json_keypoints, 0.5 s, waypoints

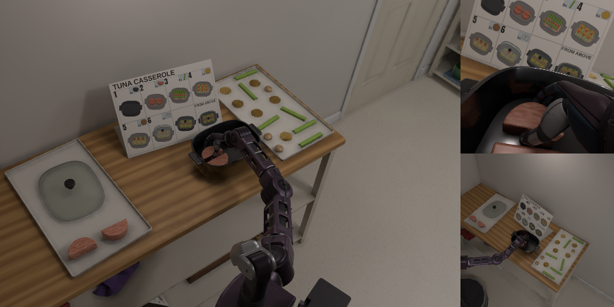R 587 -521 32, 21 35 -91, 85 -53 0, 51, tips 12 2 105, 20 64 106, 5 67 105, -9 36 47, -18 35 43. Base. Camera -148 472 1398, 36 -56 -74, -80 -60 6
{"arm": {"points": [561.4, -562.9, 141.9, 556.8, -502.6, 32.4, 617.2, -540.1, 32.2], "thumb": [12.0, 1.6, 104.5], "index": [20.4, 63.7, 105.6], "middle": [4.9, 66.8, 105.3], "ring": [-8.6, 35.9, 47.2], "little": [-18.2, 35.0, 42.9]}, "base": [0.0, 0.0, 0.000]}

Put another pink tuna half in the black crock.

{"arm": {"points": [561.8, -561.2, 181.3, 550.0, -496.8, 71.6, 624.8, -543.3, 71.5], "thumb": [12.9, -4.9, 104.5], "index": [20.4, 77.4, 105.6], "middle": [4.9, 77.6, 105.3], "ring": [-8.6, 35.4, 49.7], "little": [-18.2, 35.0, 44.9]}, "base": [-0.1, 0.0, 0.000]}
